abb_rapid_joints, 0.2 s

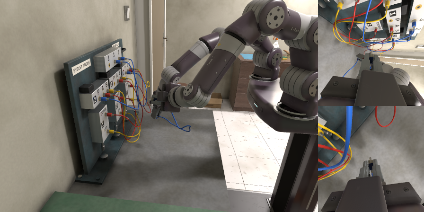R joints -31 45 37 44 -27 46 84, 576 32 127, 33 -19 -93, -58 -81 -4, 12. L joints 23 14 48 85 -85 -59 106, 548 185 271, 64 -66 -39, 1 -50 86, 12. Torso joints 685. Base. Camera 428 923 592, 13 -90 -42, -99 -15 0
T_ROB_R: MoveAbsJ [-30.7,45.4,36.8,44.0,-27.3,45.9,84.3], vmax, fine, tool0;
T_ROB_R: g_MoveTo 12.5;
T_ROB_L: MoveAbsJ [22.5,13.5,48.3,84.8,-85.1,-59.1,106.0], vmax, fine, tool0;
T_ROB_L: g_MoveTo 11.5;
Set_torso [684.8];
Set_base [0.0,0.0,0.0];

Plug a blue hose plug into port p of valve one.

T_ROB_R: MoveAbsJ [-25.2,36.5,35.8,50.2,-3.7,37.5,55.4], vmax, fine, tool0;
T_ROB_R: g_MoveTo 0.1;
T_ROB_L: MoveAbsJ [18.9,9.6,43.1,86.5,-86.8,-56.7,114.6], vmax, fine, tool0;
T_ROB_L: g_MoveTo 0.0;
Set_base [0.0,-0.1,0.0];
